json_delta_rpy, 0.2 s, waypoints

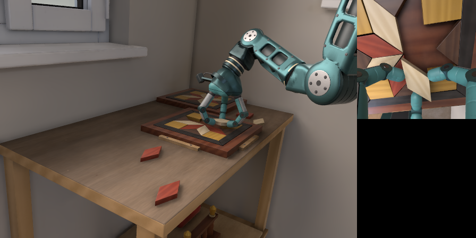R 405 65 28, 0 0 -100, -16 -99 0, 40, tips 0 -28 136, 24 14 136, -24 14 136. Base. Camera -275 598 308, 83 -47 -30, -47 -88 8

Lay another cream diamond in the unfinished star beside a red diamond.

{"arm": {"position": {"x": 0.2, "y": 0.1, "z": -2.1}, "rotation": {"roll": 0.4, "pitch": -0.6, "yaw": -1.0}, "grip": 0.17, "thumb": {"thumb_x": 0.0, "thumb_y": 1.6, "thumb_z": -0.7}, "index": {"index_x": -1.7, "index_y": -1.3, "index_z": -1.1}, "middle": {"middle_x": 1.3, "middle_y": -1.0, "middle_z": -0.7}}}
